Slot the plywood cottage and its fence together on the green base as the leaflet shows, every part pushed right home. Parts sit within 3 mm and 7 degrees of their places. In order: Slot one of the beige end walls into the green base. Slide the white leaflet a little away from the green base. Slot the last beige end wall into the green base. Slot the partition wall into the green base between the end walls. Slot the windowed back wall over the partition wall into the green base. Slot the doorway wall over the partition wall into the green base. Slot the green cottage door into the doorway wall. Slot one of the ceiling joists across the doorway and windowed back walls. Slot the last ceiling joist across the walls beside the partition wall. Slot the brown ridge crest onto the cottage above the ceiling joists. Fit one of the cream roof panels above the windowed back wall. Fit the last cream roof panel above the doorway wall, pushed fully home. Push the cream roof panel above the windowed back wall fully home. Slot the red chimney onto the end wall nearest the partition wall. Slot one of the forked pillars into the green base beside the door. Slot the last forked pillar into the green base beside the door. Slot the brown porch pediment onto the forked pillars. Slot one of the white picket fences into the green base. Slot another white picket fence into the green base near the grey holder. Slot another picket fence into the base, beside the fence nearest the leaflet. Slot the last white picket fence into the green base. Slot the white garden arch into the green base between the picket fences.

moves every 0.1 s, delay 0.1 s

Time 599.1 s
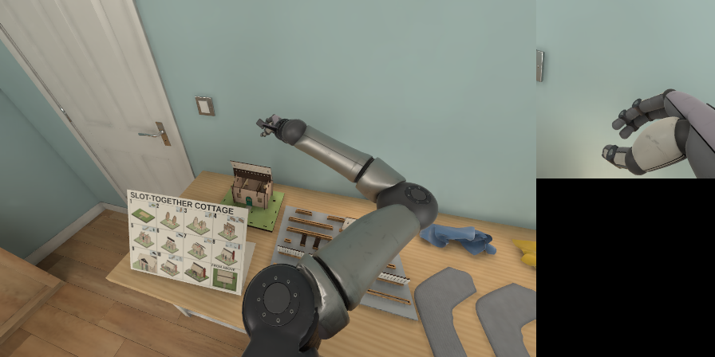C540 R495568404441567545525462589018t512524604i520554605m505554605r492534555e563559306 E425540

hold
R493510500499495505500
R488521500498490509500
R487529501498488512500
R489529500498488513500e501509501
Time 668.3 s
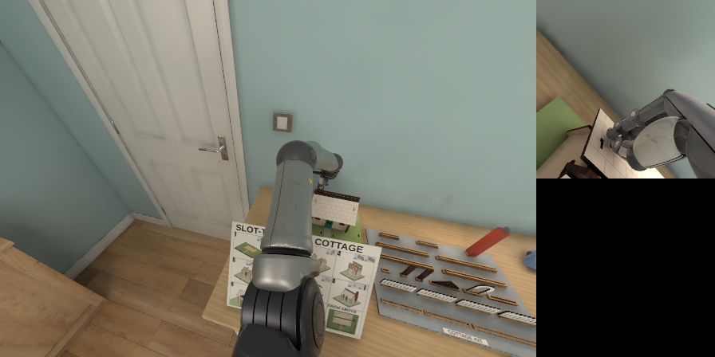C540 R559637400493598481528520594000t512535602i520541605m504542606r491535550e515554335 E425540

R499496498t500501500i500499500r500500501
R499494497
R499493496
R499493496i499499500
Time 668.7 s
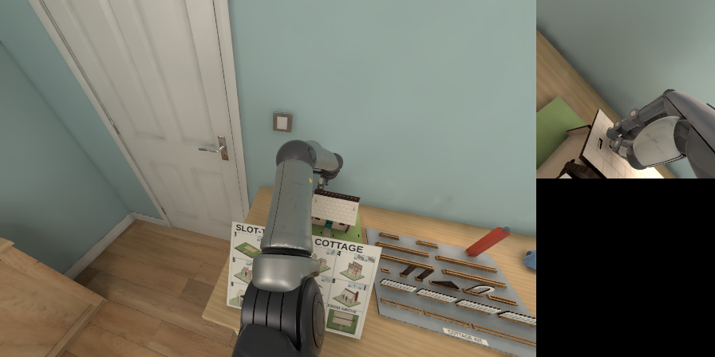C540 R559637399493598481528520594000t512536602i520541605m505542606r492535551e515553335 E425540

R499493497
R498494497i499498499
R498495497
R499497497
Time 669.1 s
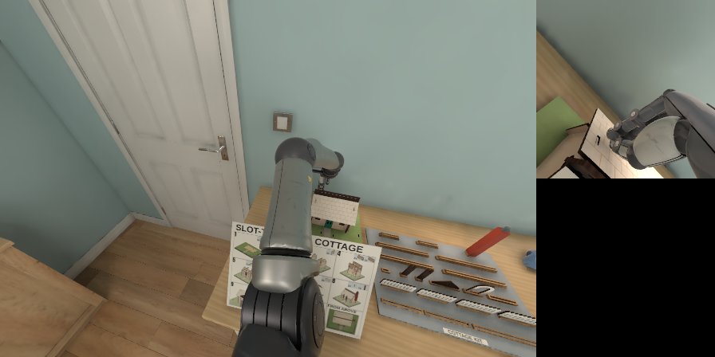C540 R559635398493598481528520594000t511535602i520541605m505542606r492535551e514551335 E425540

R499499498
R499501498
R499502499
R499503499m500498499
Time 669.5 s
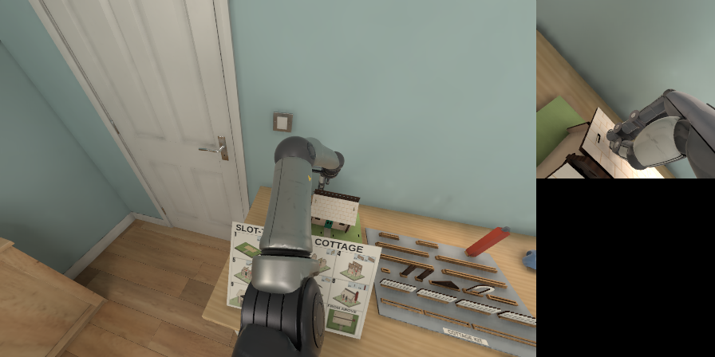C540 R559634398493598481528520594000t511535602i519539604m505542606r492535551e514551335 E425540

R499503499
R499503499
R499503499
R499503499
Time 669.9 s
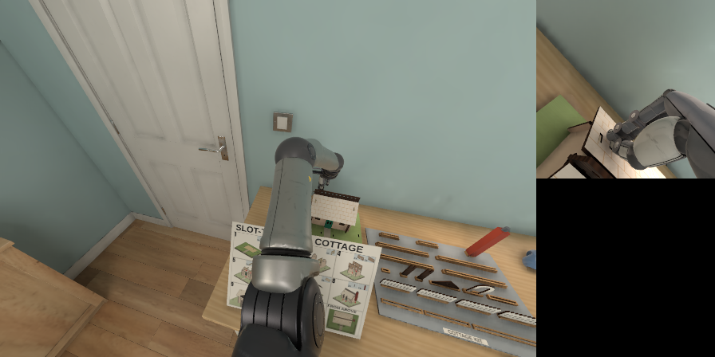C540 R558636398493598481528520594000t511535602i519539604m505542606r492535551e514551335 E425540

R499503499
R499503499
R499504499t500501500
R499504498t501508497i499497499m500494497
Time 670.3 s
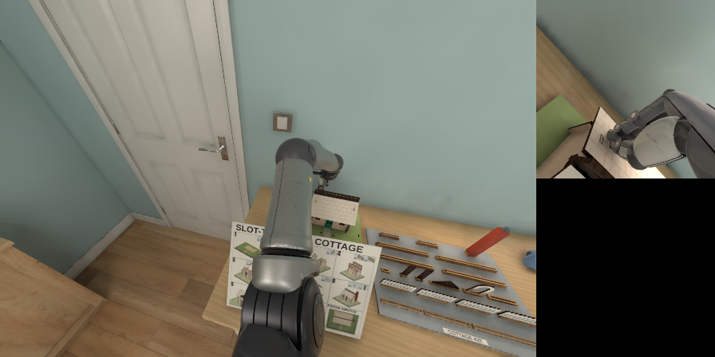C540 R558637398493598481528520594000t511535602i519539604m505542606r492535551e515552335 E425540

R499505498t502518491i498492496m499489493r500500499
R499504498t503524487i497489494m499486491r500501498
R499504499t502517491i497492496m498489493
R499504499t501511496i498497499m498491496r500500498
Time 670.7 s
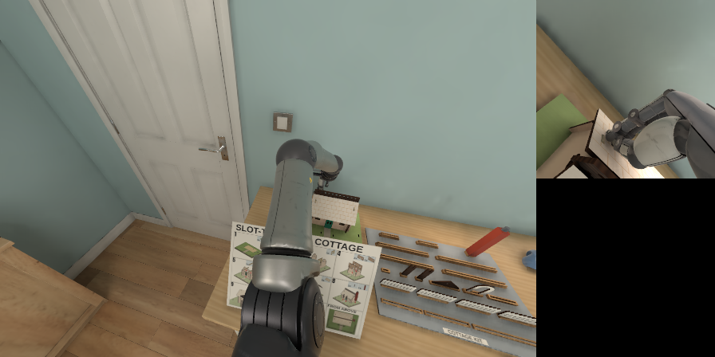C540 R558638398493598481528520594000t512538601i520537603m506541605r492535550e515553335 E425540

R499504498t501506499i500499500m499494498r500500499
R499505497t501502500i499500500m498496498r500500501
R499506497r500500502
R499507497t501502500
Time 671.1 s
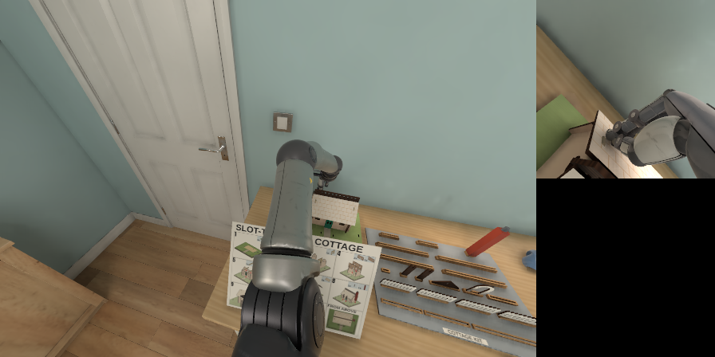C540 R558638399494598482528520594000t512539602i520539604m506542606r492535549e515553335 E425540

R500508497r500499502
R500508497
R499508496t502503500
R499509496r500500501
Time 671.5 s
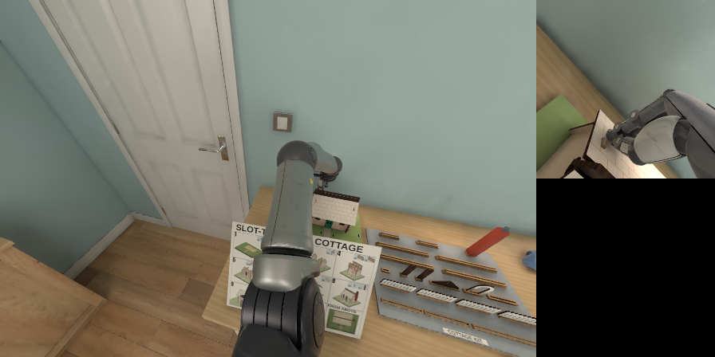C540 R559639399494598482528519594000t511539602i520539604m505542605r492535551e516554336 E425540

R499510496
R499499499500500500500m500494498
hold
hold
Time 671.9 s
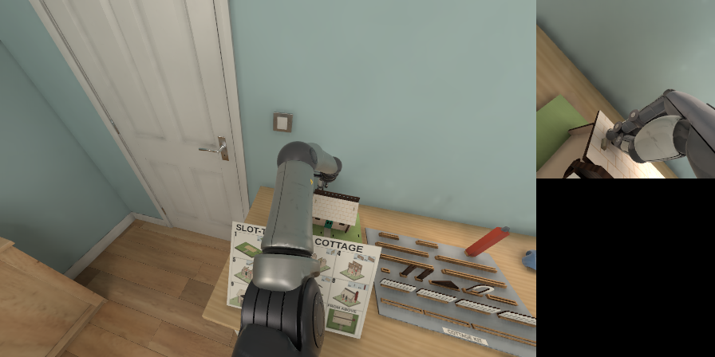C540 R559640399494598482528519594000t512540602i520539605m505543606r492535552e516554336 E425540

Ri499499499m500496497
hold
R500499498t502504499i499498499m500495497
R500499498499500500500t502506498i499497499m499494497
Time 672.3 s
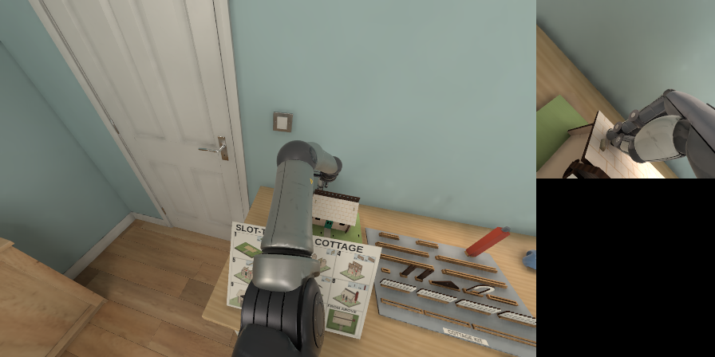C540 R558639399494598482528519594000t512539603i519539605m505543606r492535552e515554335 E425540

R500496498t501500500i500501500m500497498r500500498
R499492498t501499500m499497498
R499492499i500501500
Rt501500500m499497499
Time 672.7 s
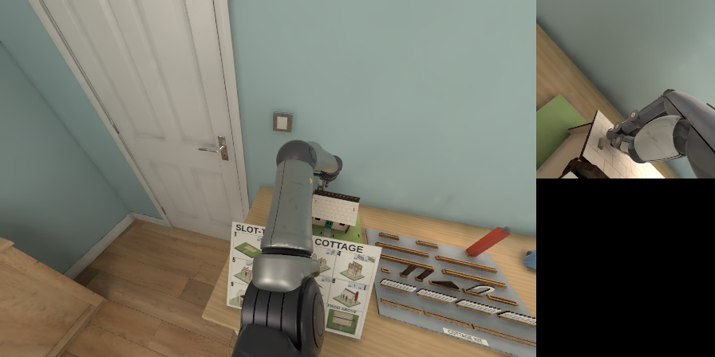C540 R559638398494598481528520594000t511538603i519540605m505543606r492535551e515553335 E425540

Rt501500500
Ri501501501m500498499
Rt501500500
hold
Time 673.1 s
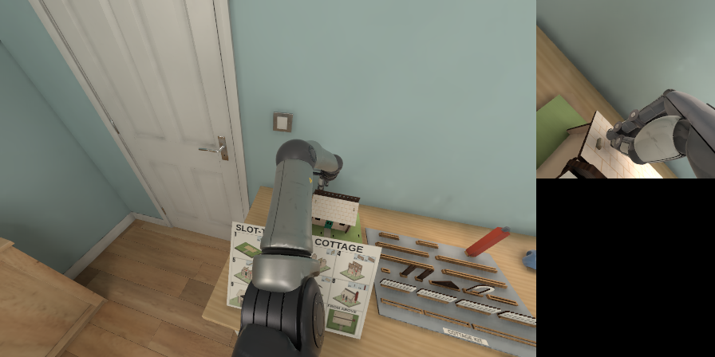C540 R559638398494598481528520594000t511538603i520540605m504543606r492535550e515553335 E425540

R500496498t500499500
R502491498
R508488496
R517489493t500499500
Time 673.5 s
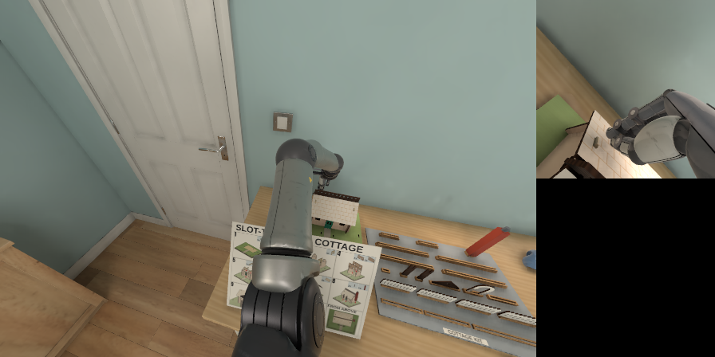C540 R559636398494598481528520594000t512538603i521541605m504543606r492535550e515552335 E425540

R525493490
R530496488
R532496488
R533496487
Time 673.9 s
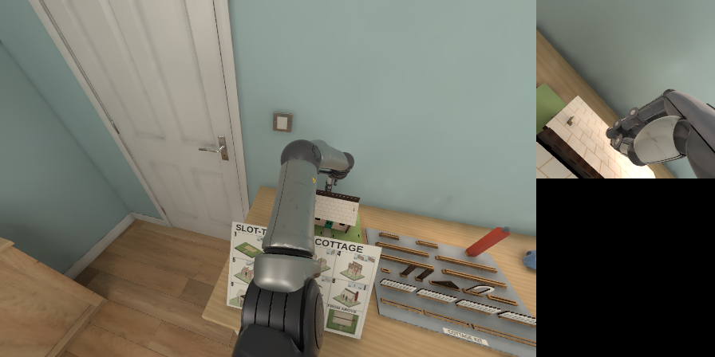C540 R568634395494598481528520594000t512538602i521541605m504543606r492535550e517553335 E425540

R533496487500500500500
R533497487t500499500
R531497488
R529497488500500500500
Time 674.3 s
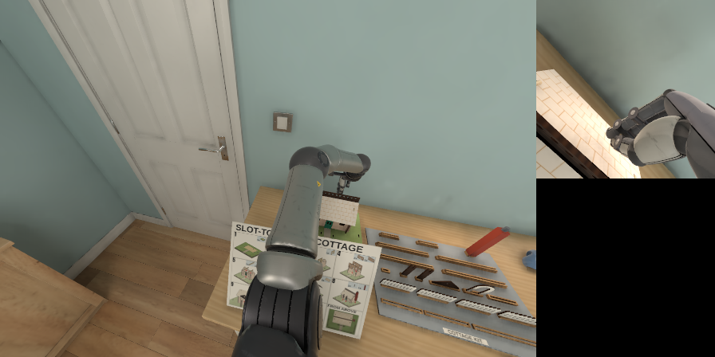C540 R580633391493598481528520594000t512538602i521541605m504543606r492535550e523557335 E425540

R524498490
R516502493
R509504496
hold
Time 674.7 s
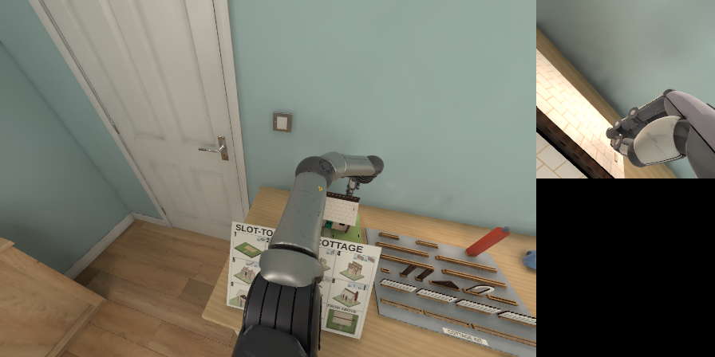C540 R588633388493598481528520594000t512537602i521541605m504543606r492535550e527564335 E425540

hold
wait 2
R499500498
R499501498
R498502498i499499500m500499499
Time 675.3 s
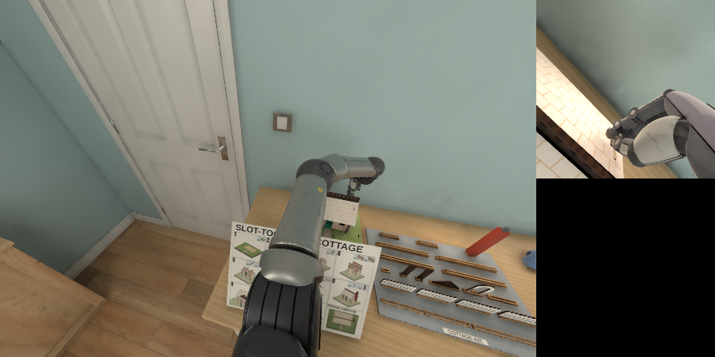C540 R588634388493598481528520594000t512537602i521541605m504543606r492535550e527566335 E425540

R498503499
R498503499
R498503499
R498503499
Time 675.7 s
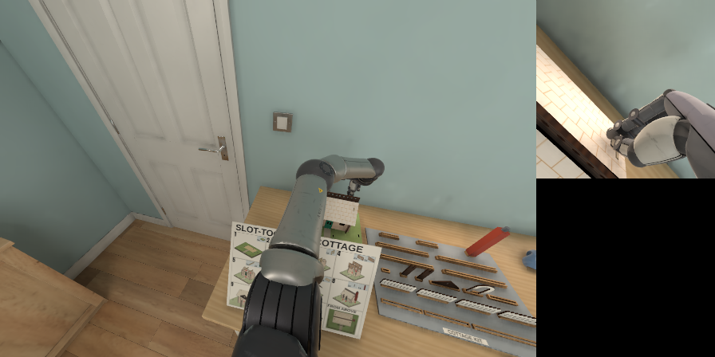C540 R588635388493598481528520594000t511537602i520541605m504543606r492535550e528566335 E425540

R498503499
R499503499
R499502499
R499502499
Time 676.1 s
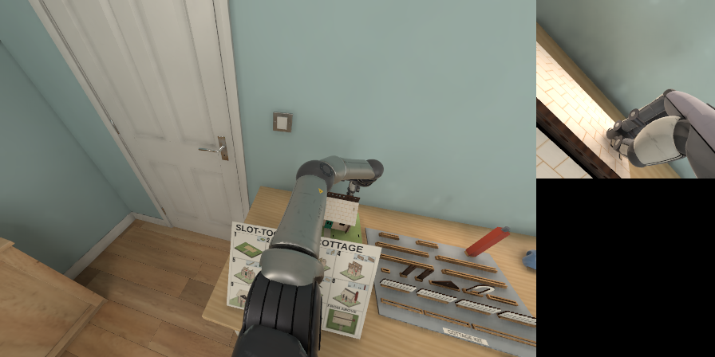C540 R588636388493598481528520594000t511537602i520541605m504543606r492535550e528567335 E425540

R498502499
R498503499
R498504499t501507497i499495498m499494497r500500501
R498505499t503517491i497490495m500489494r500501500
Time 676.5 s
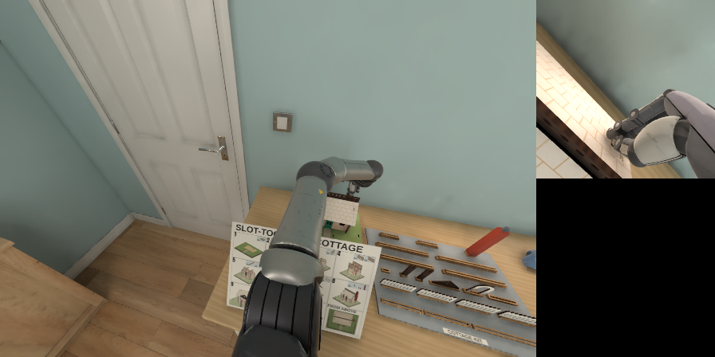C540 R588637388493598481528520594000t511538602i520541605m504543606r492535550e528567335 E425540

R499505498t504520489i496487494m498486492r500501499
R499505498t503515493i497492496m500489494r500501498
R499504497t501506498i498497498m501493497
R498505497t500501500i500496498m498496499
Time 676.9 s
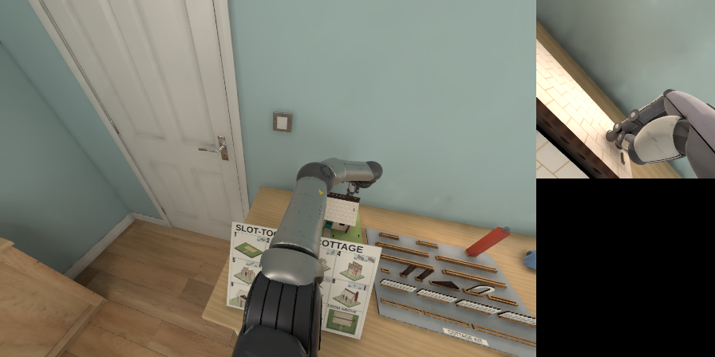C540 R588638388493598481528520594000t513543600i518539605m506540604r492535550e528568335 E425540

R498505496t500499501i502498499m499501501r500499501
R499506496r500499502
R499508497t501498502m501499501r500499503
R499509497t500495502i500500501m501501501r500500501
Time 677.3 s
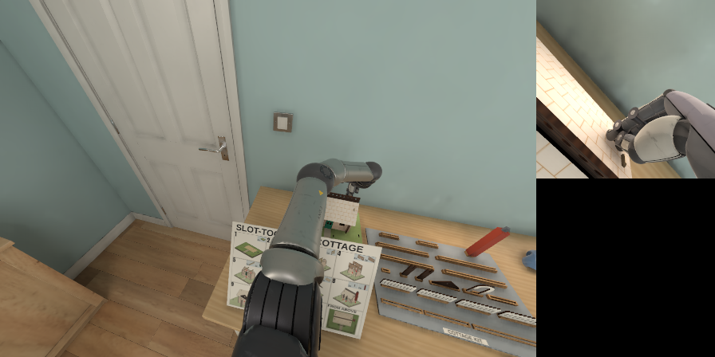C540 R589639389494598481528520594000t513543601i520539604m504538603r492535550e528569335 E425540

R498509496t499495502m500501502
R498510496
R499499500500500500500t498495501i500499500
R499499499i501500500
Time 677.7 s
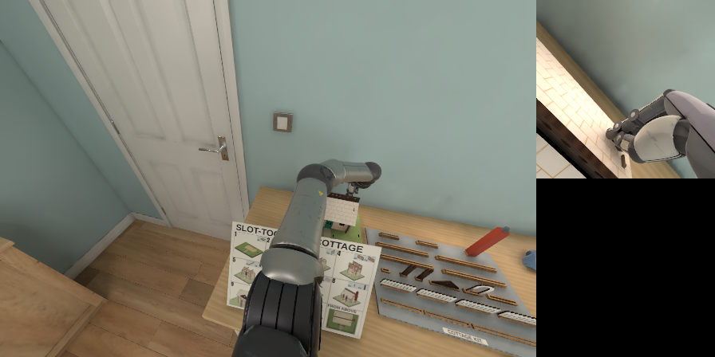C540 R589639389494598482528519594000t513542601i520540605m504537602r492535551e529569335 E425540

Rt498495500i501501500
hold
Rt497495501
Ri501502501m499502501
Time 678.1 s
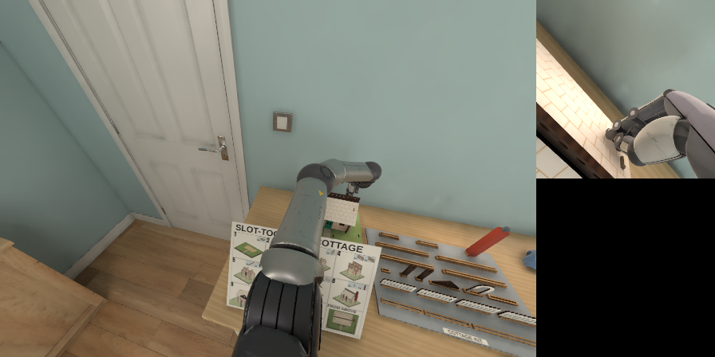C540 R589639389494598481528520594000t513541600i521539604m504538604r492535551e528569335 E425540

hold
R499497499i501502501
R499493499t497495501m500502502
R499492499i501503501m500503502
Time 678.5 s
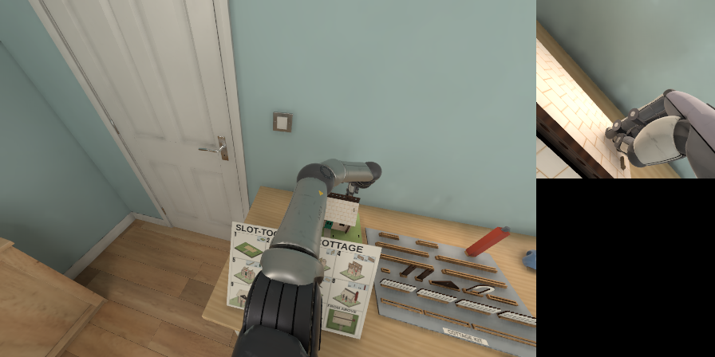C540 R589639389494598481528520594000t513541600i521540605m503538604r492535551e528569335 E425540

hold
R498497499t496495501
hold
Rt496495501i501501500
hold
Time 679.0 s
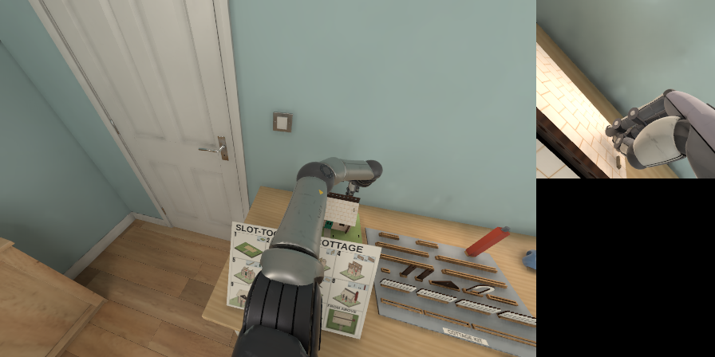C540 R589637389494598481528520594000t513540599i522542606m504538604r492535551e528568335 E425540

R499497499
R499491499
R499484499
R498476499
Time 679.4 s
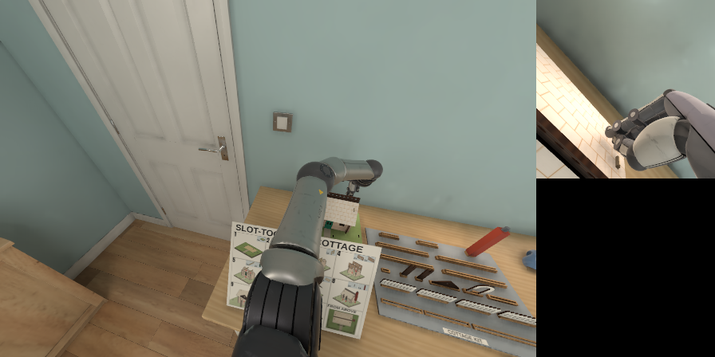C540 R589636389494598481528520594000t513539599i522541605m504537604r492535551e528567335 E425540

R498469499
R498462498
R499456498
R500449497
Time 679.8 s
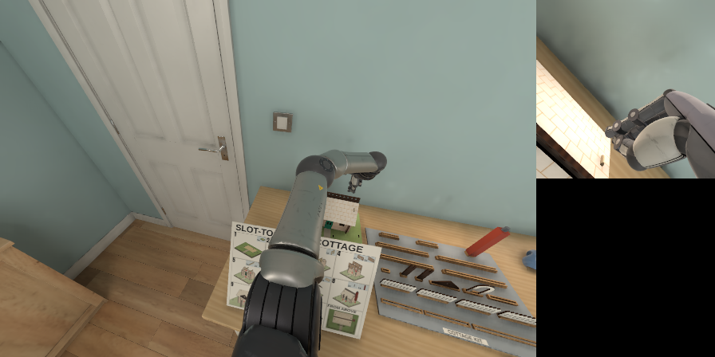C540 R589627389494598482528519594000t513539599i522541605m504537604r492535551e527562334 E425540

R502445496m499504502
R506444493t496490502i502507502m500510503r500500501
R509447490t496478503i502519504m500523504r500499503
R513453488502500501500t496473502i502526502m500527502r500499504
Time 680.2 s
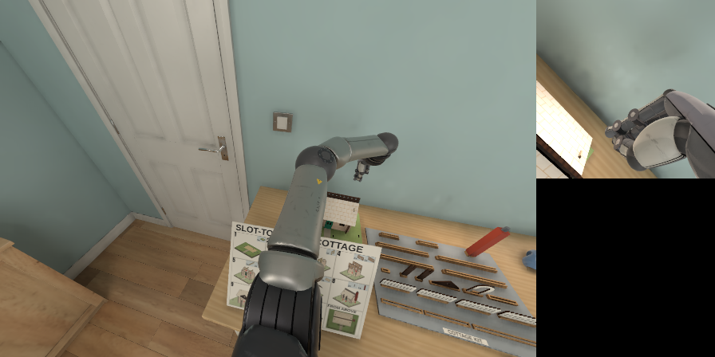C540 R590609388494598482528519594000t512538600i522541605m503539605r492535551e526555333 E425540

R515461485504500503500t499478502i500518501m501517500r500499504
R516471484505500504500t501488501i498511499m501512499
R516479483505500503500t502495501i498506498m501505499
R511488488503500502500i498504498
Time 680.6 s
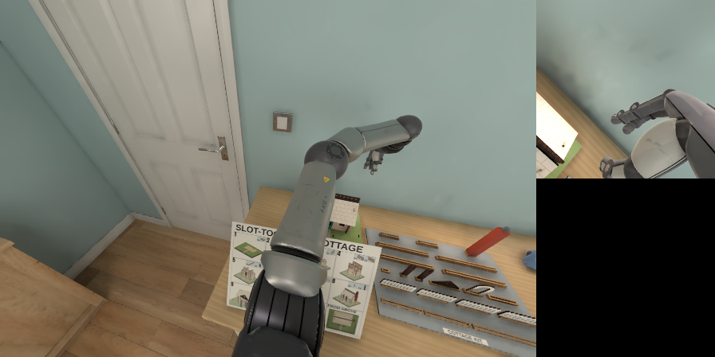C540 R595595384491598485527517595039t509512603i523562609m504564607r492534555e531551330 E425540

Ri499506498
Rt501501501i499502499
hold
hold
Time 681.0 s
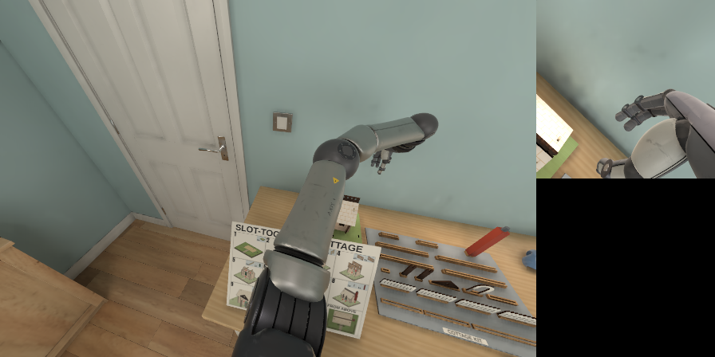C540 R598592381489599488527515595044t511511603i521568606m504567606r492534556e534549328 E425540

Rt501501500m501500499
Rt501501500i499499499
hold
R497499499
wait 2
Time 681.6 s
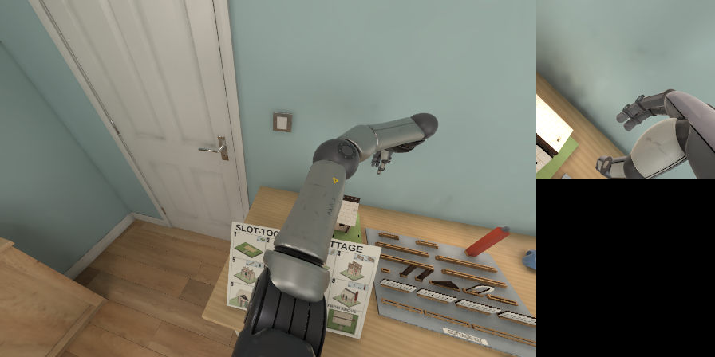C540 R598592381489599488527515595042t512512604i520566605m505567605r492534556e534549328 E425540

hold
hold
B497500500
B490500500
B479500500
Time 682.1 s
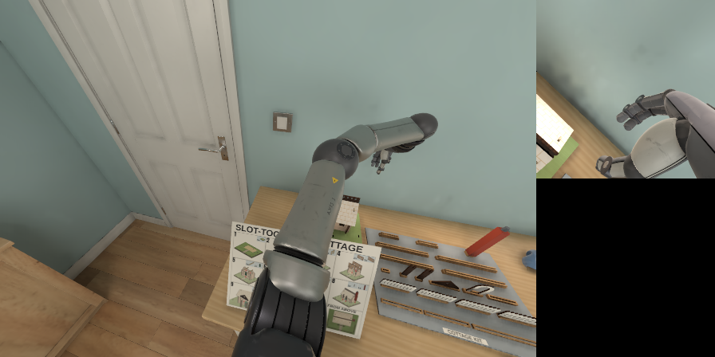C540 R598592381490599488527515595042t512512604i520566605m505567605r492534556e534549328 E425540

B468500500
B459500500
B451500500
B444500500
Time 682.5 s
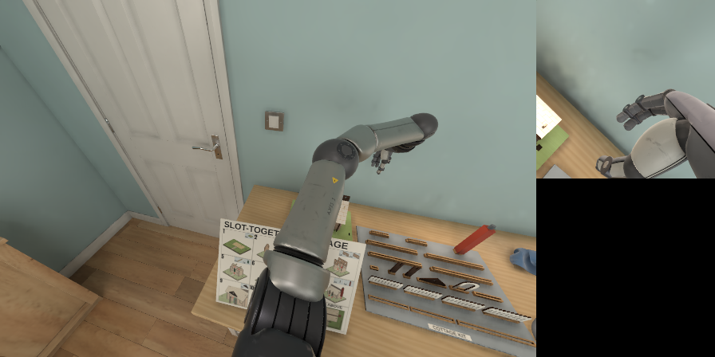C540 R598592381490599488527515595042t512512604i520566605m505567605r492534556e534549328 E425540

B438501500
B435501499
B433500499
B432500500
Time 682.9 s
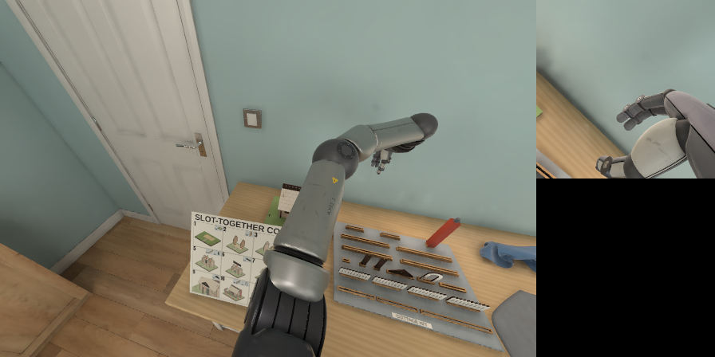C540 R598592381490599488527515595042t512512604i520566605m505567605r492534556e534549328 E425540

B433500500
B437500500
B442500500
R496499499 B447501500
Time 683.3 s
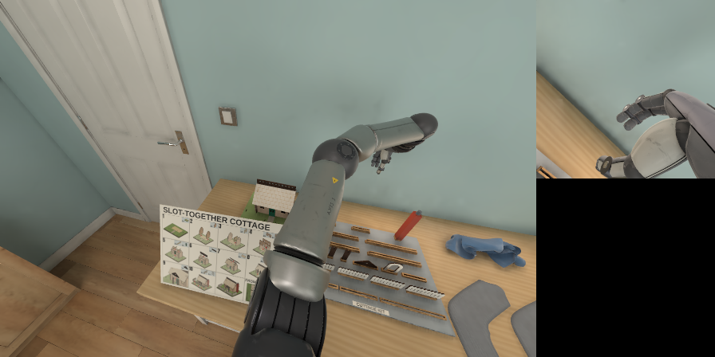C540 R598593381489599488527515595042t512512604i520566605m505567605r492534556e533549328 E425540

B454501499
B463500499
B473500500
B483500500
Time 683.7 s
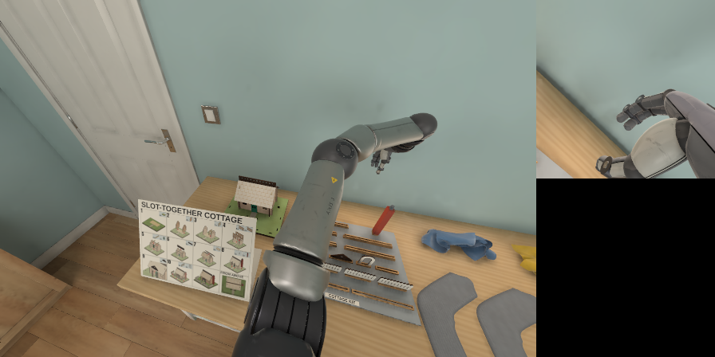C540 R597593382489599488527515595042t512512604i520566605m505567605r492534556e532549329 E425540

hold
hold
hold
hold
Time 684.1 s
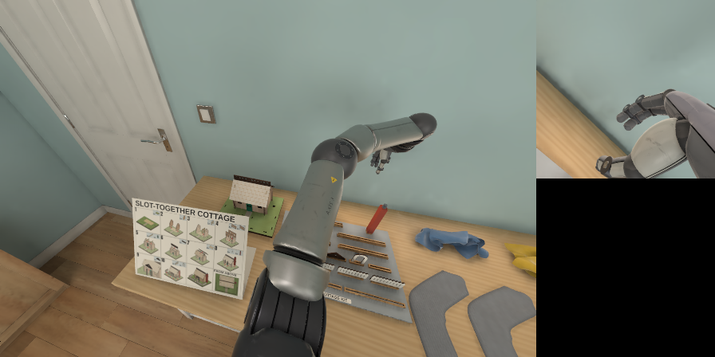C540 R597593382489599488527515595042t512512604i520566605m505567605r492534556e533549328 E425540

hold
hold
hold
hold
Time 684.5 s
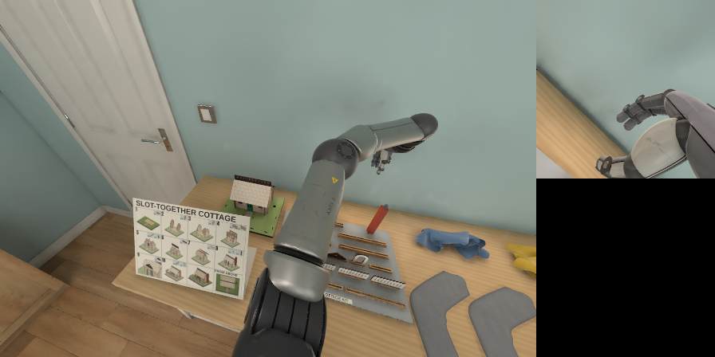C540 R598593381489599488527515595042t512512604i520566605m505567605r492534556e533549328 E425540

R503497494502500501500
R510497489504500503500
R517499482507500505500
R521503478508500506500
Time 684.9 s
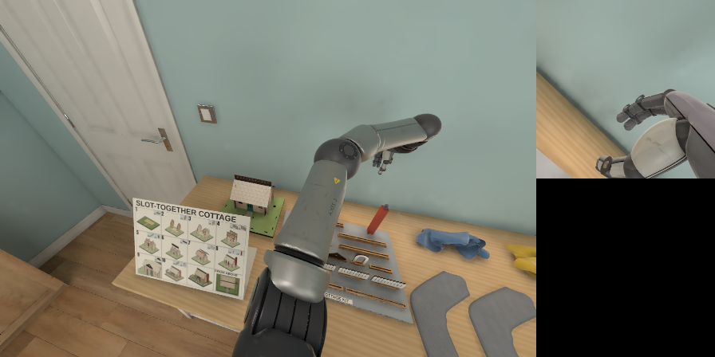C540 R599592380488599489527513595042t512512604i520566605m505567605r492534556e535548327 E425540

R523512475510500506500
R523521474510500506500
R521531475509500506500
R518539477507500505500
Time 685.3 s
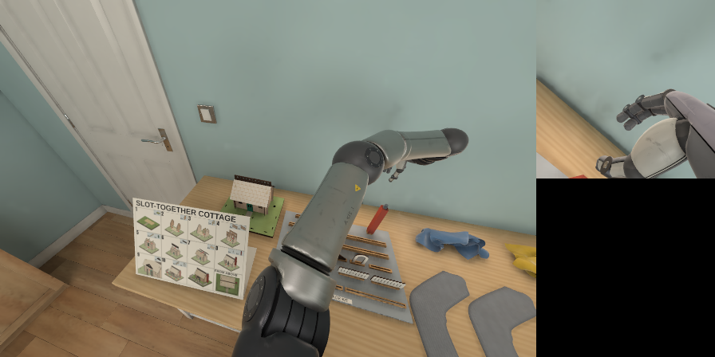C540 R607596373481598500526505596042t512512604i520566605m505567605r492534556e543547321 E425540

R512542482
R508540488
R503536493
R501531496
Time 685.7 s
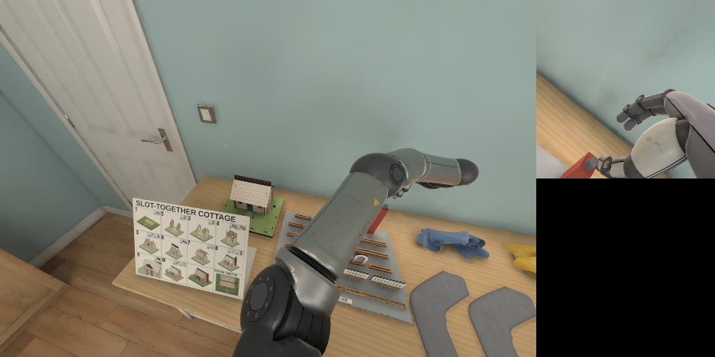C540 R612609367476597506526500597042t512512604i520566605m505567605r492534556e551551317 E425540

R499525497
R499518498e505507497
R498510499e504503497
R498504499
